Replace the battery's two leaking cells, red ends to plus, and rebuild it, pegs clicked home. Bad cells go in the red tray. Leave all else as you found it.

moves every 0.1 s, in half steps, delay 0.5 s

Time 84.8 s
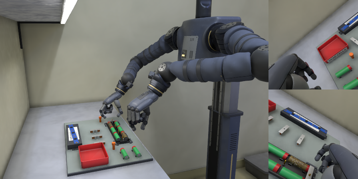C514 R470608537505598483404499470037t515511613i515583614m507543574r490540566l478539560e506546628 L502582443500600500595500530007t515469624i516438625m506457574r490460566l479461560e587523392

R501530496
R501526498
R503516499
hold
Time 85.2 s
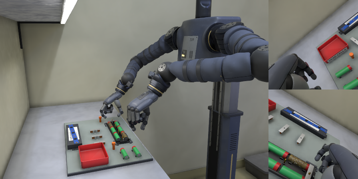C514 R470608537505598483404500470037t515511613i515583614m507543574r490540566l478539560e506546628 L502582443500600500595500530007t515469624i516438625m506457574r490460566l479461560e587523392

R501502498
Rt501504495i500496494
Rt502505494i501495494
Rt501504495i501495495
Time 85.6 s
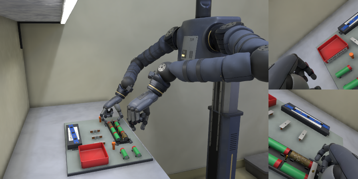C514 R470614537505598483405500470037t515511613i515583614m507543574r490540566l478539560e507548627 L502582443500600500595500530007t515469624i516438625m506457574r490460566l479461560e586523392

Rt501504498i501495499
Rt501505499i501495500
Rt500504500i500498500
Rt500502499i500498499
Rt499504499i500496498m500500497r500500497l501501497
